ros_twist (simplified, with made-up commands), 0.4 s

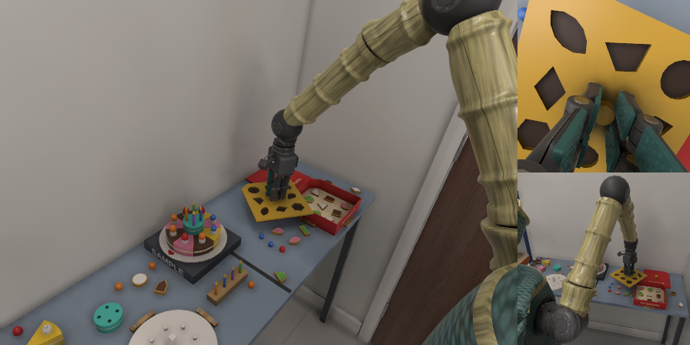R 704 -347 96, 1 0 -100, 91 -42 1, 16. Base. Camera 224 387 714, 51 -67 -53, -75 -65 10

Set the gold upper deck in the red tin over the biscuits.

twist: {linear: {x: -0.149, y: -0.195, z: 0.001}, angular: {x: 0.00, y: 0.00, z: -1.18}}
gripper: {position: 0.000}
cmd_vel: {linear: {x: 0.000, y: 0.000}, angular: {z: 0.000}}
